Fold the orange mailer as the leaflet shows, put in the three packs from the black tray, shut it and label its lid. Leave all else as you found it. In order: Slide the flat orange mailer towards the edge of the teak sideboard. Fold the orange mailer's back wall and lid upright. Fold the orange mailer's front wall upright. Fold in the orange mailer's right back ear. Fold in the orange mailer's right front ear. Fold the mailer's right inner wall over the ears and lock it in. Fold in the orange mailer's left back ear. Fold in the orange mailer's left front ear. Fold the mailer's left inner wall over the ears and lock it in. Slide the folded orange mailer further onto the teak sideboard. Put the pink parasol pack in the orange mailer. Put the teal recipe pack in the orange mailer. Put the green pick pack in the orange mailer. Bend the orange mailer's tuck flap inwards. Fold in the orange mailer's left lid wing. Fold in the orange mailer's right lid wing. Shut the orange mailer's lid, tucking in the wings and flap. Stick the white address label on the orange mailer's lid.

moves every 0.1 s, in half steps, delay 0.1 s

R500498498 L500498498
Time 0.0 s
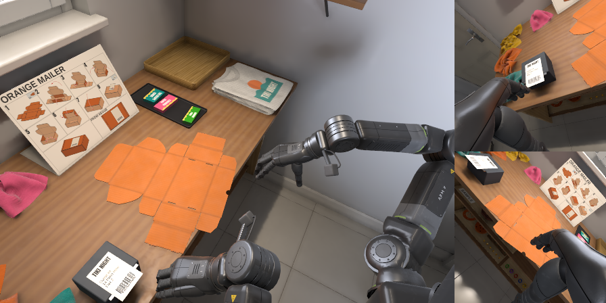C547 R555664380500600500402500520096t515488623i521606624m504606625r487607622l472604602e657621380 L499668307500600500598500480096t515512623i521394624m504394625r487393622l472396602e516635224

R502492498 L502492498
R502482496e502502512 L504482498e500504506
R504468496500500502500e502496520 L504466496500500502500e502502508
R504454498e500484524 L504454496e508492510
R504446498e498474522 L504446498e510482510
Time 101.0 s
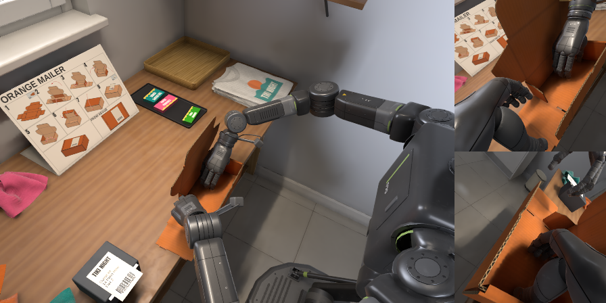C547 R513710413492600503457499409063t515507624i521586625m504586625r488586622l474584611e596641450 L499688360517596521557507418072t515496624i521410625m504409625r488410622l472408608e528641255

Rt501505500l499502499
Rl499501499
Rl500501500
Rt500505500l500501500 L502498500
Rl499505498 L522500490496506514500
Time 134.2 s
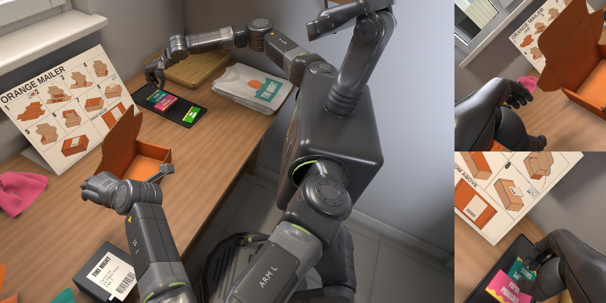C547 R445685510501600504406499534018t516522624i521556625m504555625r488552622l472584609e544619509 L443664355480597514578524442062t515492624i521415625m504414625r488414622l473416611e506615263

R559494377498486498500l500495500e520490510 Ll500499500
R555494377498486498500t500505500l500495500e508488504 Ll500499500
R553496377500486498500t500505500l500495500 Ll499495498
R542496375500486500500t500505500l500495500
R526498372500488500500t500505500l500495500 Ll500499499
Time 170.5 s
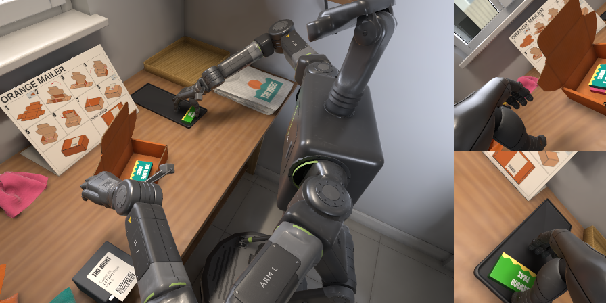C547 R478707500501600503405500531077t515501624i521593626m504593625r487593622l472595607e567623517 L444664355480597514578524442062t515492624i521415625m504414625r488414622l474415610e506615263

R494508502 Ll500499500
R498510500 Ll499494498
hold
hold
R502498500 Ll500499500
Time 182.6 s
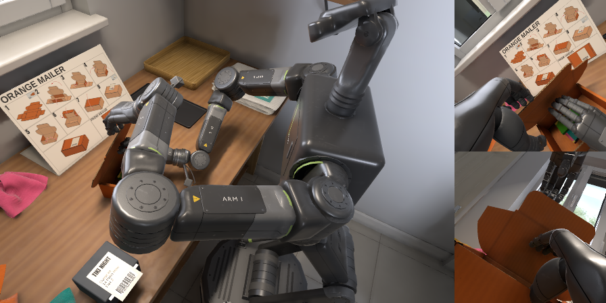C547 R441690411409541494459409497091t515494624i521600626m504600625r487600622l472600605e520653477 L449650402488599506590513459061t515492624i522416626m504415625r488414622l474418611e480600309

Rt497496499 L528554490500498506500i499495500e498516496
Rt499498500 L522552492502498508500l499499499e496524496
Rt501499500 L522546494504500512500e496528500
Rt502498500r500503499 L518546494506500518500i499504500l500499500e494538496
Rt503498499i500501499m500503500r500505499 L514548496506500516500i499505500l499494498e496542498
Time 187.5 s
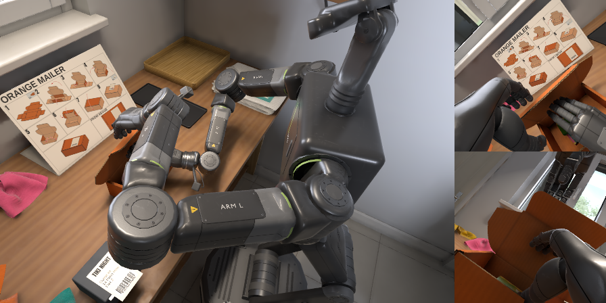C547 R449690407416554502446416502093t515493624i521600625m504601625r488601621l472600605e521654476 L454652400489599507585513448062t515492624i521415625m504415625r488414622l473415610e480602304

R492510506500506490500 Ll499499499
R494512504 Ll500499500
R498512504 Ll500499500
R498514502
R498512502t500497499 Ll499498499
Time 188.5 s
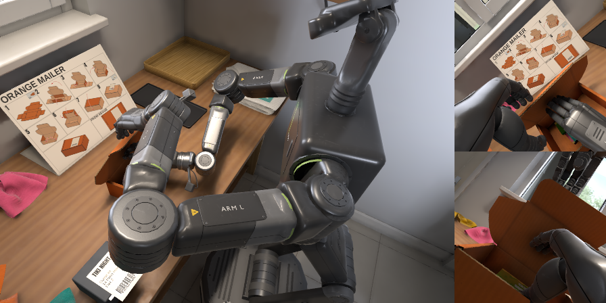C547 R447693408420560506440420505085t515500625i521600625m504601625r488601621l472600605e520654475 L454652400488599508583514446062t515492624i521415625m504415625r488414622l474417611e481602303

Rt499486497
R502508502t499486497 L504502500l500499499
R504512500t499485497 L508508498
R504516500t499484496 L514514496l500499500
L520516494502500502500l498494498
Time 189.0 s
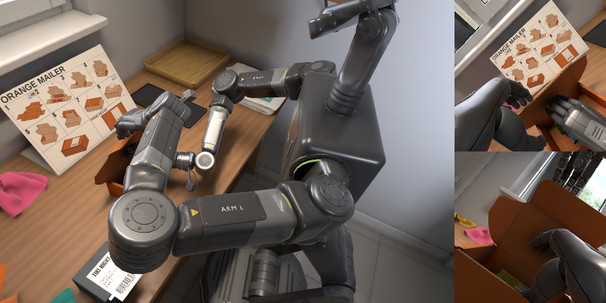C547 R447693408420560506440420505087t515499625i521600625m504601625r488601621l472600605e520655475 L455652400488599508583514446062t515492624i521415625m504415625r488414622l474417611e481603303

Rt500482495 L524520492504500504500
Rt501481495 L526526492504500506500i501500500
Rt501480495 L524532492504500508500l500499500
L522538494506500510500e500524494
Rt502480495r499502500 L516542496508500510500
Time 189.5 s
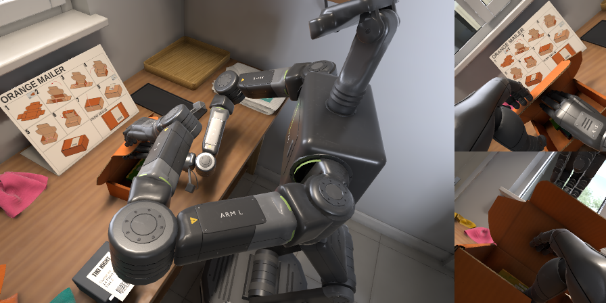C547 R447693408420559507441420505085t514500625i521600625m504601625r488599621l472600605e520655474 L461658398483598511582520447063t515492624i521414625m504414625r488414622l473415610e481607301

Rt502479495r499503500 L510546498508500512500l499498499
L502546500508500512500l499498499
Rr499504500 L496544502506500510500l500499499
Rt503477493r499505500 L490540504506500508500m501501500l500499500
Rt503476493m500501501r499506500 L486532506506500508500l500499500
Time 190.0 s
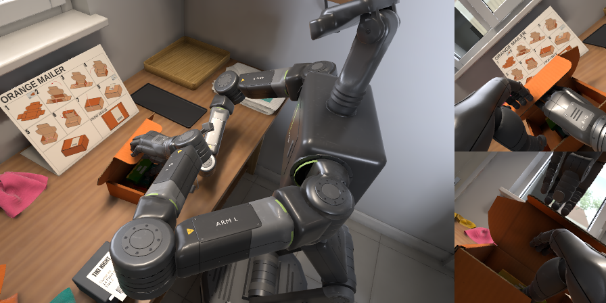C547 R448693408420559507441419505084t514501626i521600625m504599625r488598622l472600605e520655474 L462668397473595518580532449063t515492624i522414625m504414625r488414622l474416611e481617299

Rt503475492r499506499 L488522504504500506500m501502500
Rt503474492r499506499 L492514502l499498499
Rm500500499 Lm500500502
Rt503473492r499507498 L496512502498500498500
Rt504473491 L496512502l500499500
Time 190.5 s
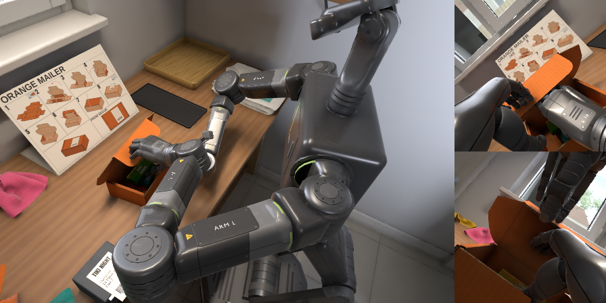C547 R448693408420560507441420505084t515501625i521600625m504600626r488599622l472600605e520655474 L460671398467592521578539450062t515492624i522414625m504415624r488414622l474417611e481621299

Lm500499502l500499500
L498508500
Rt506473492m500502500r499507498 L512492494m500499502l499498499
Rt505474492 L522472484498500494500m500500502e504470484
R502514502t505475492m500501500r499507499 L516448468500500490500
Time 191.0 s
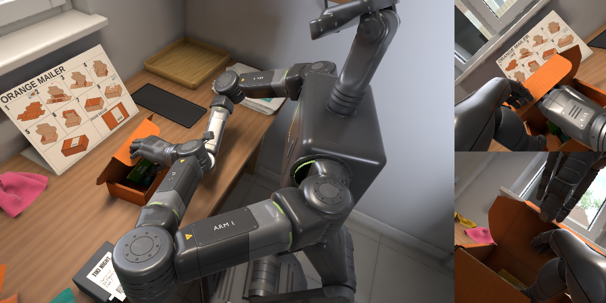C547 R447693408420560507441420505085t515500625i521600625m504600625r488600622l472600605e520655475 L462671397467592521578539450063t515492624i522414625m504413626r488414622l474416611e481621298

Rt502477492m500499500 L501434454500498482500l500499500
Rr499501500 L481424444502496476500l499494498
Rt502479493r500496501 L465428442502496472500m500500499
Rt501480494r501495501 L433458447502496470500e535464450
Rt499481494 L407494457500496472500m500500499l500499500e520480474
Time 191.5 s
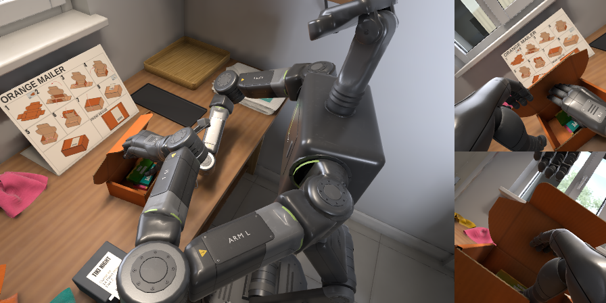C547 R447693409420559507441420505087t516499625i521600625m504600625r487605621l472600605e520655475 L461656386481596521584527452062t515492624i522414625m504414626r488414622l474416611e488609285

Rt499482494 L392518463498498474500
Rt501482494r500499500 L388528465496498476500
Rt499482495 L392532469498496476500l499498499
L404540475498496478500l499498499
Rt502482495 L440548491498498486500l499499499
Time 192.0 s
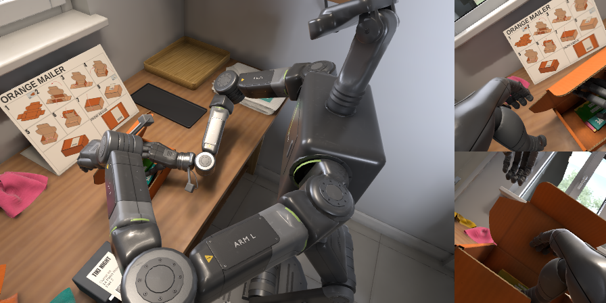C547 R447693408420560507441420505085t515500624i521600625m504600625r488601622l472600605e520655475 L436659376504598519589506454062t515492624i522414625m504414625r488414622l474415610e489608284

Rt502482495 L480554508l500499500e488518518
Rt501482495 L508558520l500499500e492518512
Rt502482495 L514556522e492520512
L512536514l499498499e496516506
Rt500482495 Le500506500
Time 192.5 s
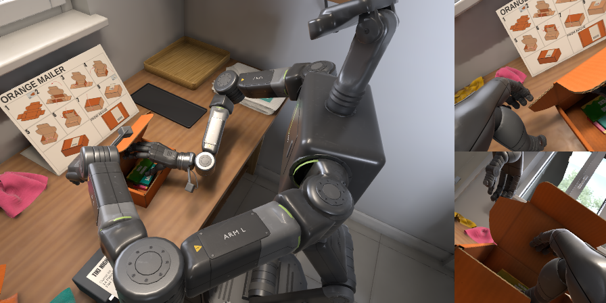C547 R447693408420560507440420505085t515500624i521600625m504600625r487601622l472600605e520655475 L429671377510598519589500455062t515492624i522414625m504414625r488414622l474416611e485613289

Rt502482495
Rt501482495 Ll500499500
Rt499483495 Ll499494498
Rt501482495
hold
L500498502l500499500
hold
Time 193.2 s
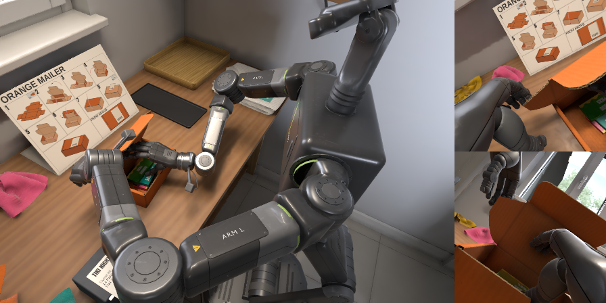C547 R447693408420560507441420505086t516499624i521600625m504600625r487601622l472600605e520655475 L430674378509598519589500455062t515492624i522414625m504414625r488414622l474415610e485614289

Rt500482495 L500500502
Rt496483495 Ll499498499
Rt501482495 Ll499498499
Rt500482495 Ll499499499
L506498500l500499500
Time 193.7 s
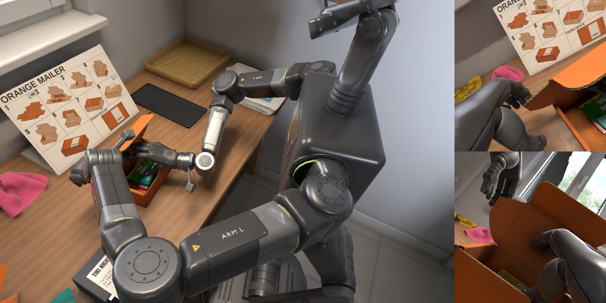C547 R447693408420560506441420505086t515500624i521600625m504600625r487601622l472600605e520655475 L430675378509598518589500455062t515492624i522414625m504414625r488414622l474416610e485614290

Rt497483495 L516502496l500499500
Rt502482495 L524506490504506500500
L528508484508514500500l499498499
Rt501482496 L532510484512524500500i499500500
L538514488514532498500
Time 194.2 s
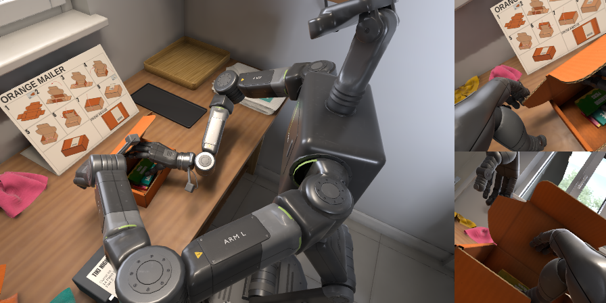C547 R447693408420560507441420505086t516499624i521600625m504600625r488600622l472600605e520655475 L434676376510597521587501451063t515492624i522414625m504414625r488414622l474416611e487615286

Rt499483495 L540516498518536496500i499503500l500499500
Rt502482495r500502500 L540514510520538496500l500499500
Rt500482495 L534512522518536494500i501505501
Rt500482495r500503500 L528510532516532494500i502506501l499498499
Rt502482495 L522506540514528494500
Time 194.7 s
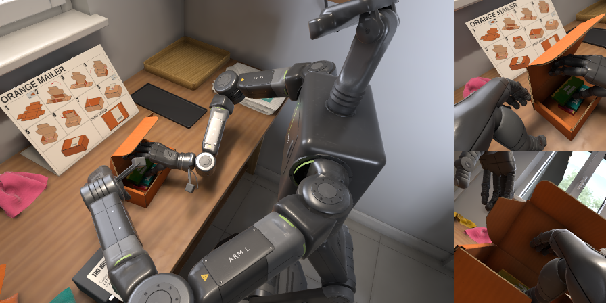C547 R447693408420560507441420505085t515500624i521600625m504600625r488599622l472600605e520655475 L442679376520593530570508429064t515492624i519411625m504414625r488414622l474416611e491622280

L512502540514524494500i502504500
Rt499482495 L504500522i502501500l500499500
Rt502482495 L498498492496496502500i502499500l499494498e500484496
Rt501482495r500501499 L492494472488480506500i502498500
Rt497483495r500500499 L484488466486474506500i501497500
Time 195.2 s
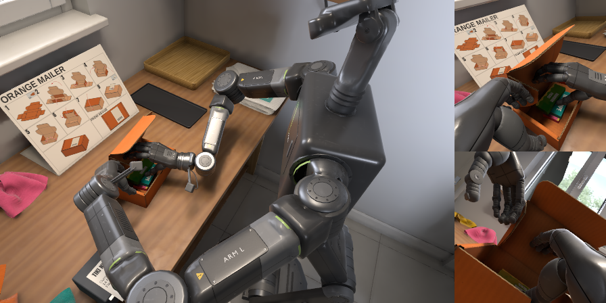C547 R447693408420560507440420505085t515500624i521600625m504600625r488601622l472600605e520655475 L445680381528590534559511420060t515492624i522419626m504414625r488414622l474417611e490627283

Rt501482496r500499500 L478488470486474506500i500496500l500499500
L470488474484472506500
Rt498483495 L476490482486478504500i499497499
Rt502482495 L488494492i499499500l499498499
R502514502t500482495 Li499500500l499498499
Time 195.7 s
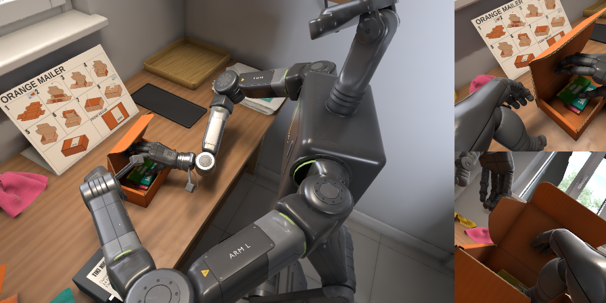C547 R447693408420560506440420505085t515500624i521600625m504600625r488601622l472600605e520655475 L439678374516595528575506435062t515492624i522415625m504414625r488414622l474415610e491618280

Rt499482495 L500500500500500500500l499499499
Rt502482495 Ll500499500
R504512502t501493498i500496500m500497500r500497500l500498501 Lt500503500i500498500m500497500r500498500l499494498
R510498500t500503500i500490500m500491500r500491500l500493503 Lt500508500i500492500m500492500r500492500l499490497
R518478500t499507500i500487500m500488500r500488500l500490504e498490506 L504498498t500513500i500487500m500487500r500487500l499487495
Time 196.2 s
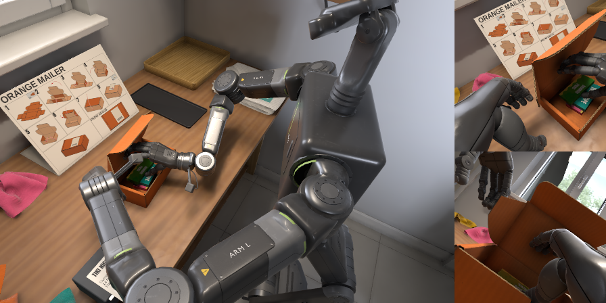C547 R447693408420560507440420505084t516500624i521599625m504599625r488600622l472600605e520655475 L439678373516595527576506435064t515492624i521414626m504414625r488413622l474415610e491617280

R530456502t499503500i500494500m500490500r500489500l500492503e498482514 L524498476t500511500i500489500m500489500r500489500
R544446507t500505500i500495500r500495500l500495502e504478524 L543498455500498502500t500507500l499492497
R560452519500500496500t500505500i500496500m500499500r500498500e514480538 L548498459502494514500l499493497e541486449
R566462531500500492500t501515500i500490500m500497500r500499500e523480546 L542496485504492528500e534494462
R567472541498500488500t500501500i500499500m500499500l500500499e529480552 L538498506504492534500e530524470
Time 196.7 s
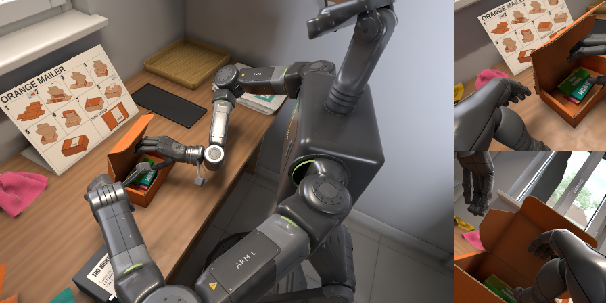C547 R456685409421561507439421505063t515508624i521586625m504587625r488587622l472589609e521651480 L444678367512595528577509437092t515507624i521400626m504400626r488400622l473403606e497616273

R563472549498500486500t500496500i500503500l500501499e535474556 L536498514506490536500e530554474
R559472555498502484500l501500500e541470560 L534500514506488536500e532570478
R545470571496500476500i500502500e555450575 L536498516506488540500e532580484
R521468598490500464500l500499500e577420595 L538500520507486546500
R501466620485500456500e601400601 L538500530509486548500
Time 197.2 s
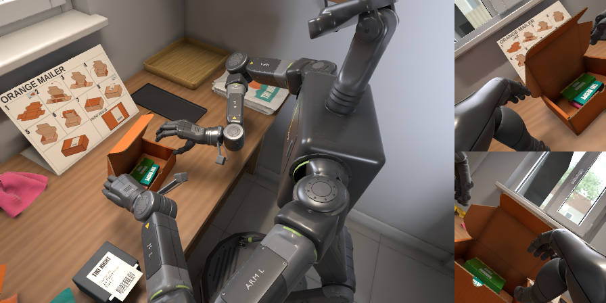C547 R471678422431572505429430507062t515508624i521586625m504585625r488586622l473589609e531643495 L452678369480593532575535445092t515507624i521400626m504400626r488400622l472400604e505629266

R492464628481500454500e615396587 L539498548513486546500
R486468626481500454500e609404563 L535500570514490540500
R475470618481502454500 L525504590516494532500
R459474599481502452500 L515508604514498526500
R439482565479502450500 L507512610514498524500
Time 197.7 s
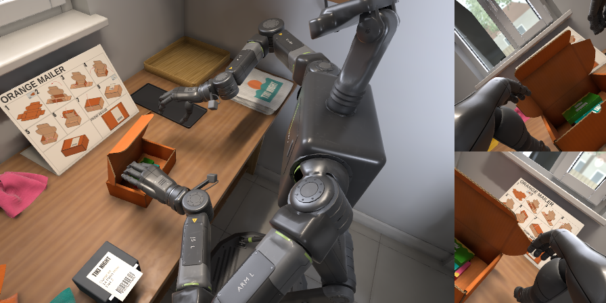C547 R470672450459591495409460513062t515508624i521586625m504585625r488586622l472588609e557619514 L459678380448577537564564457092t515507624i521400626m504400626r488400622l472400604e504651275

R426492527479502454500 L499514606512498520500e481574604
R434506491484502466500 L485522592508498514500e481552594
R454518465490502478500 L473526574504498506500e483532580
R477528446 L469532562502498504500e489524568
R491524448 L469532550502498502500
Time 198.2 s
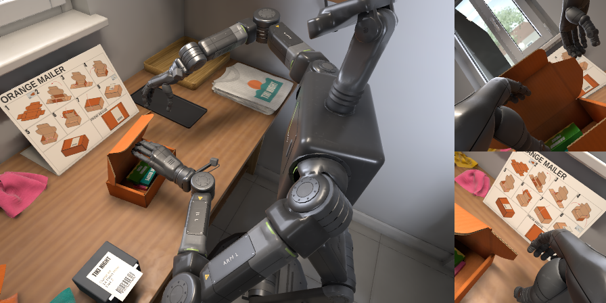C547 R456671458495598480402499518062t515508624i521586625m504585625r488586622l472588609e546611510 L457682408436564542553577465092t515507624i521400626m504400626r488400622l472400604e500667299

R502514470 L474538534
L478536518
L484530508
R502498496 L488522502
L494518500
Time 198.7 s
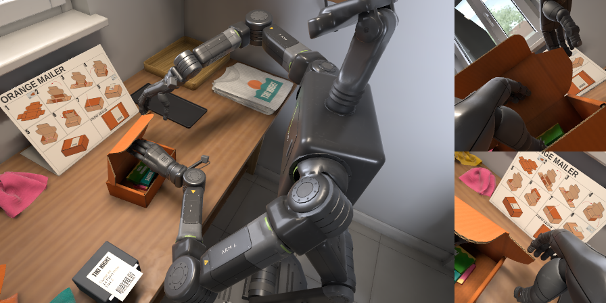C547 R454674452496598480402500519062t515508624i521586625m504585625r488586622l472588609e541613507 L451691417435563542553578466092t515507624i521400626m504400626r488400622l472400604e500671309

L498516498
hold
Lt500506499
Lt500509498
Lt499511498
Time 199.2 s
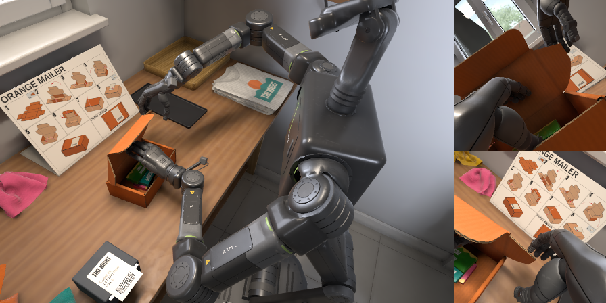C547 R455674452496598480402500519062t515508624i521586625m504585625r488586622l472588609e541613507 L450693417435563542553578466084t515500626i521400626m504400626r488400622l472400604e500672309

Lt500512497
L500508498t500513497
Lt500514496
R498498498 Lt500515496
Lt500516496r500499500
Lt500516496
Lt500517495
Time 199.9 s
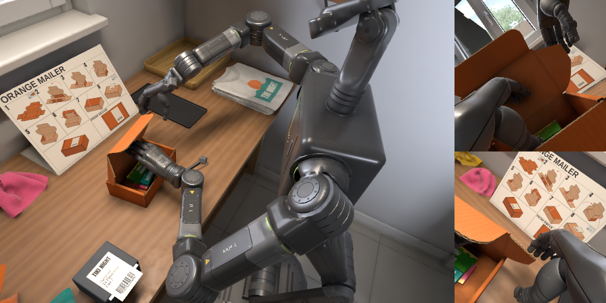C547 R454674452496598480402500519062t515508624i521586625m504585625r488586622l472588609e540613507 L450693417435563542553578466086t515501625i521400626m504400626r488400622l472400604e500672310

Lt500517495r499498499
R502498498 Lt500518495
R510500494 L502512496t500519494
R518502492 L502516496
R524504492498496500500 Lt500520494r500498500
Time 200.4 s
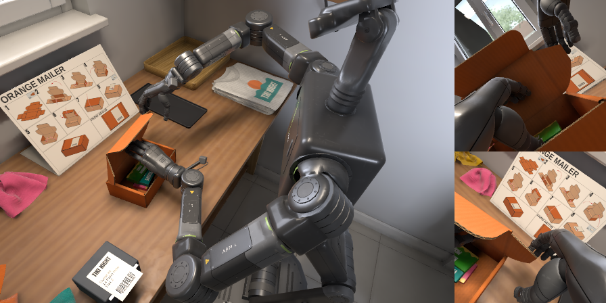C547 R455675451496598479402500519062t515508624i521586625m504585625r488586622l472588609e541613507 L449693417435562543553578466088t515503625i521400626m504400626r487400621l472400604e500672310

R526506496496490502500 Lt500520494
R530508494492482506500 Lt501521494
R530510492490474508500i500498500 Lt500522493
R530512486488470506500e536504518 Lt500523493r500498500
R528512478486468506500i500495501
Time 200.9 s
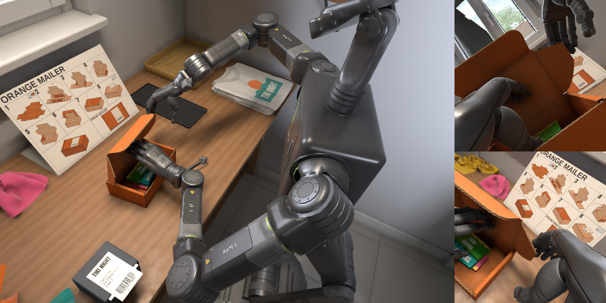C547 R462677449495596473400496505064t515508624i521589625m504585625r488586622l472588609e547615511 L450693417434562543552579467088t515503625i521400626m504400626r487400622l472400604e500672310

R522512468484468506500i500494501 Lt501524492
R512512464484468504500i500493501
R502508464486472504500i501493500 Lt501525492r500496499
R492504464486476504500 Lt501525491
R488504468488480502500 Lt501525491r501496499
